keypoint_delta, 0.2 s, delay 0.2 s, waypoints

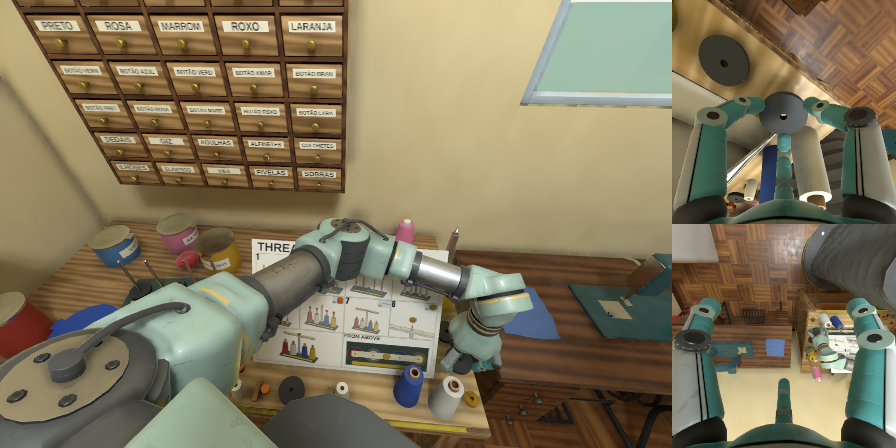R 453 129 -20, 0 100 0, -82 0 57, 142, tips 0 -82 147, 71 41 147, -71 41 147. L 273 630 279, 0 100 0, 87 0 -49, 51, tips 0 33 146, 29 -17 146, -29 -17 146. Base. Camera 1534, 0 65 76, 100 0 0

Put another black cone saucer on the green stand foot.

R499500500501499501501499501m500500500 L470390500488500507512500493t500494498i492504497m508504498 B500500500
